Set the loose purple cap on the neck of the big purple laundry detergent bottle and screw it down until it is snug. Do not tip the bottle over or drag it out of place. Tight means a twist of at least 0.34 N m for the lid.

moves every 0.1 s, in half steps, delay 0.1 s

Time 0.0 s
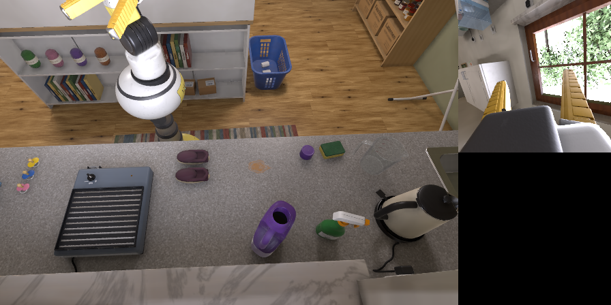C560 R423578378450518415586504450111e373571508

hold
R505502502501498497500
R511508504503496492500
R524516509506494484500
R539524514510490478500
R550532515514486472500
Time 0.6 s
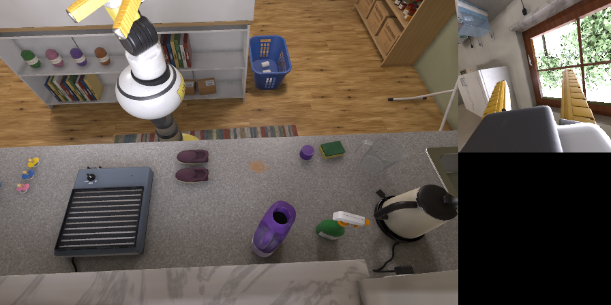C560 R427581379455524414588498453111e372571507

R553534516517486469500
R556536519519486468500
R559538520519488468500
R561540519520488467500
R561542519521488469500
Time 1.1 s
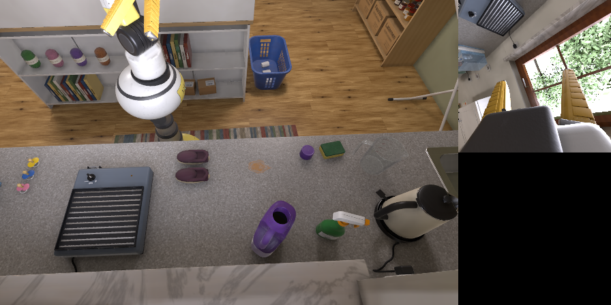C560 R441590384474546415590479461111e369571505

R566544521523488468500
R568546520524490470500
R571548521525490472500
R577552521526492471500
R580556522526492469500
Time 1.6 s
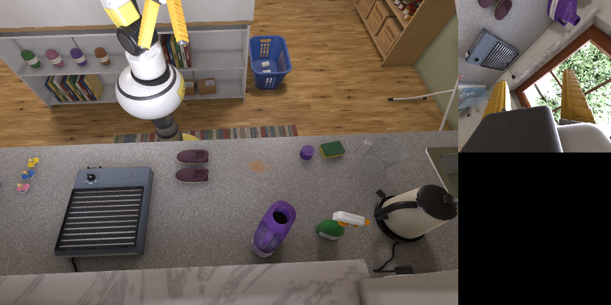C560 R459602389496567426585463463111e371570502

R586562521527494468500
R586564521526496471500
R589568518525498472500
R590572515525502473500
R586572512524504476500
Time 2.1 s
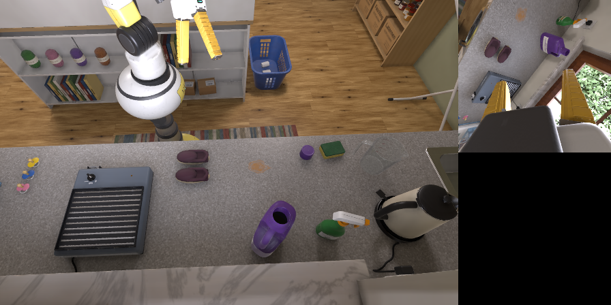C560 R482619395517580442575451455111e378565497

R585572509523506479500
R584574507523508479500
R584576502526510480500
R582576497524512481500
R581576495525514482500
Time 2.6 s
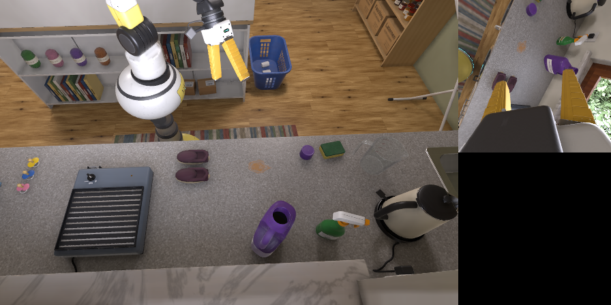C560 R504639396528586457561450439111e394560485

R583578494527514482500
R582578492529516481500
R581578490528516483500
R579574491528516483500
R580574493526516484500
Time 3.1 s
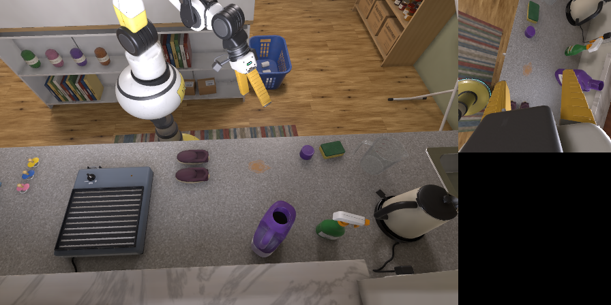C560 R525659395537589473543458420111e416558470

R581574495525518487500
R583576496525518487500
R584576498525518487500
R580574498522518490500
R581574499523520492500
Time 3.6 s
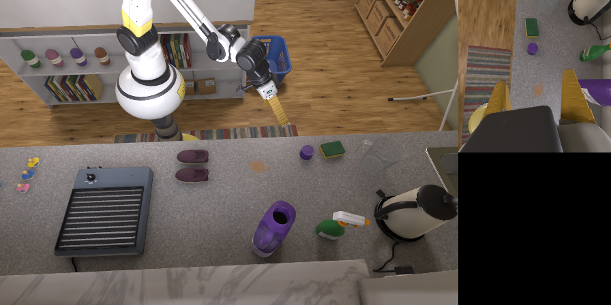C560 R547679394544589486524473407111e439566455

R581576499521520493500
R577578501519520494500
R576580504519522494500
R571578503517522495500
R565580500516520497500
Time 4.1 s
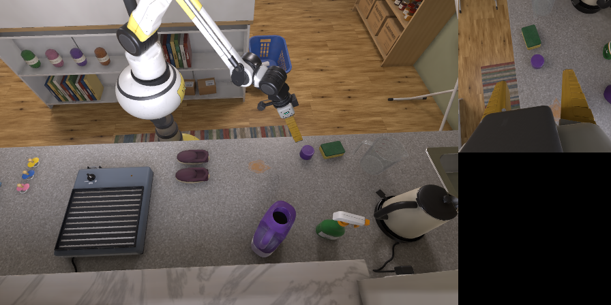C560 R568700394547588493504490401111e460581444

R554570498513518499500
R541556499510516498500
R526538499505510498500
R511520500504504498500
R504508498502502499500
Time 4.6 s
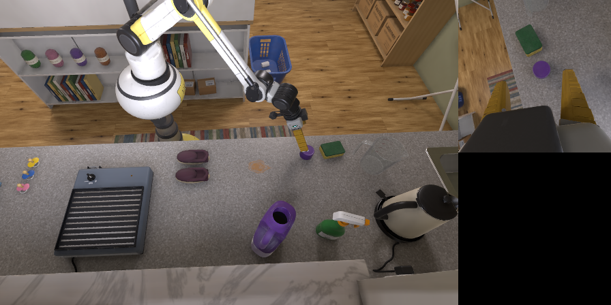C560 R579715394548588495491499400111e473595439

hold
hold
R503512492500502496500
R508530483499502492494
R518550477500502489500
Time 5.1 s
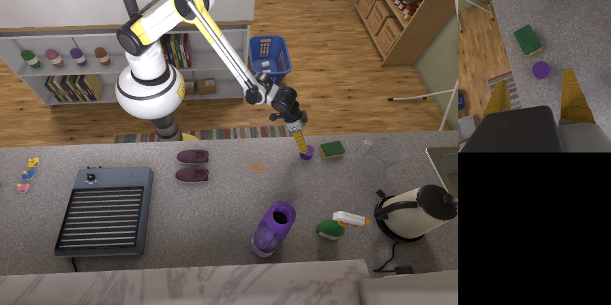C560 R580717393550587495489500401111e474597438

R524562476499500487485
R531562480
R532556488499498494492
R528544494
R521534497499500498497
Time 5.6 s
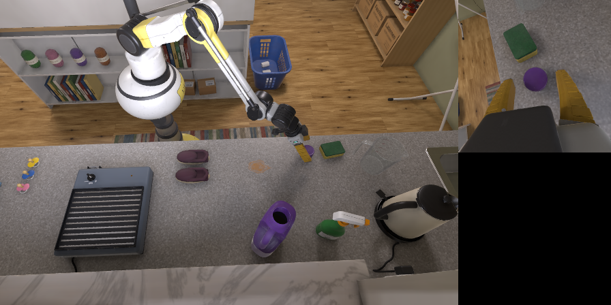C560 R587732388556582494490500401089e481611433

R513520499
R508510499
hold
R500502500
R500500500500500500460
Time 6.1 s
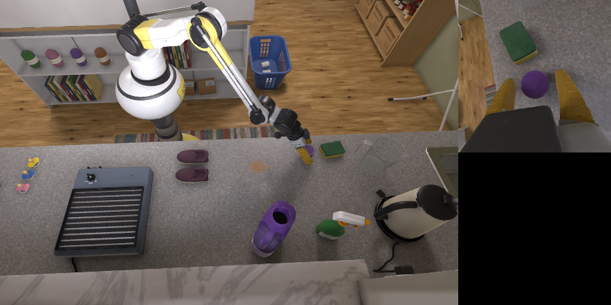C560 R590736387557582494490500401086e483617432

R500500500500500500460
R500500500500500500460
R500500500500500500490
R500502500500500500490
R500502500500500500490
R500502500498500501490
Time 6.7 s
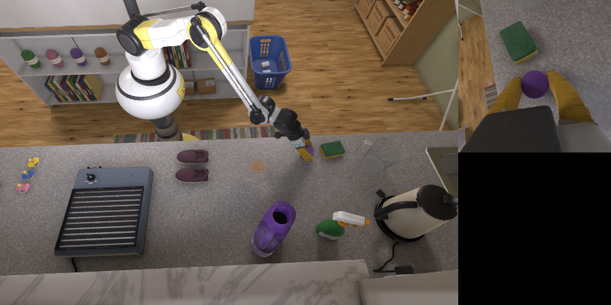C560 R590736387557582494490500401055e483617432

hold
hold
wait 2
R500488500502498499500
R498468496504496498500
R494440487505494498500
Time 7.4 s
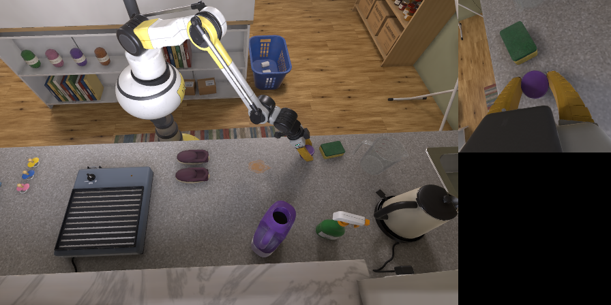C560 R590735387557582494490500401055e483616432

R488418479507492495500
R483408466508492492500
R476406456508494492500
R473412449508496492500
R471414443508496492500
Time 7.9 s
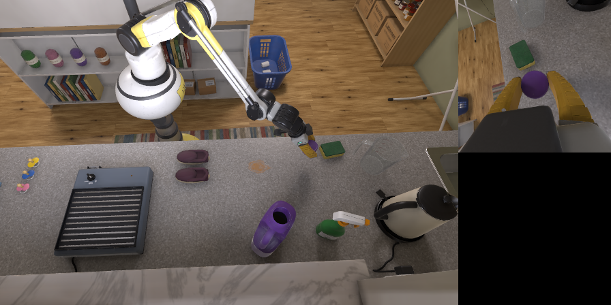C560 R586715381559580502496506400055e474604430

R469418439507498490500
R466418434505498491500
R466424432503498492500
R465428430503500492500
R463430427501502493500
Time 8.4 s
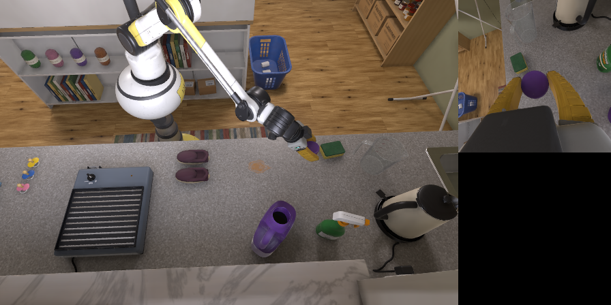C560 R578693365564576508499511401055e464596425

R460432424499502494500
R460436424499502494500
R458436420499502494500
R457440418498504495500
R457446418497504497500
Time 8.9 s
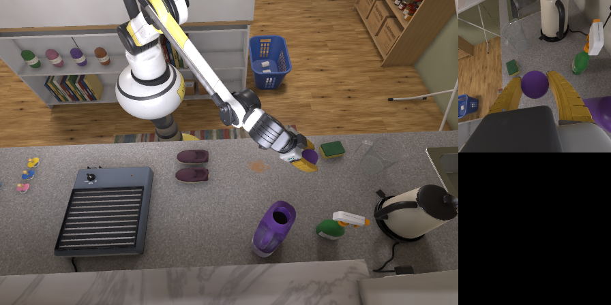C560 R567675345568573508499512401055e456594420

R457448416495504498500
R456452415493506499500
R455456413493506499500
R454458411493506499500
R455466413493506499500
